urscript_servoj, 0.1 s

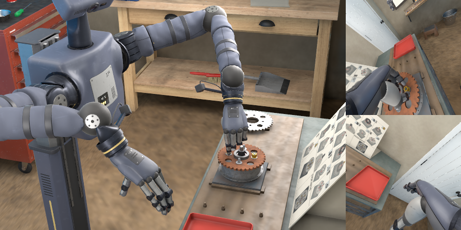R joints 5 107 4 118 -90 58 -147, 468 -396 1105, 0 0 -100, 100 0 0, 96, tips 15 -12 123, 21 106 124, 4 106 125, -13 107 122, -28 104 102. L joints 107 41 -117 107 104 -36 -8, 507 73 973, 0 1 -100, -39 92 1, 9, tips 15 -30 124, 16 -64 126, 6 -44 74, -10 -40 66, -21 -39 59. Torso joints 693. Base. Camera 939 -1207 1826, -38 79 -48, 91 42 -4
servoj([0.0904, 1.8722, 0.0705, 2.0603, -1.5663, 1.0089, -2.5577]) # right
rq_move(0) # right
set_thumb([0.015, -0.012, 0.123]) # right
set_index([0.021, 0.106, 0.124]) # right
set_middle([0.004, 0.106, 0.125]) # right
set_ring([-0.013, 0.107, 0.122]) # right
set_little([-0.028, 0.104, 0.102]) # right
servoj([1.8711, 0.7069, -2.0343, 1.8648, 1.8078, -0.6209, -0.1408]) # left
rq_move(232) # left
set_thumb([0.015, -0.030, 0.124]) # left
set_index([0.016, -0.064, 0.126]) # left
set_middle([0.006, -0.044, 0.074]) # left
set_ring([-0.010, -0.040, 0.066]) # left
set_little([-0.021, -0.039, 0.059]) # left
set_torso([0.693])
set_base([0.000, 0.000, 0.0000])

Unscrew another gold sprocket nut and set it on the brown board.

servoj([0.0916, 1.8675, 0.0642, 2.0613, -1.5729, 1.0067, -2.5571]) # right
servoj([1.6540, 0.7206, -1.7690, 1.7376, 1.9695, -0.8569, -0.6141]) # left
rq_move(230) # left
set_index([0.015, -0.064, 0.126]) # left
set_ring([-0.010, -0.040, 0.065]) # left
set_little([-0.021, -0.039, 0.060]) # left
set_torso([0.695])
set_base([0.000, 0.000, 0.0001])
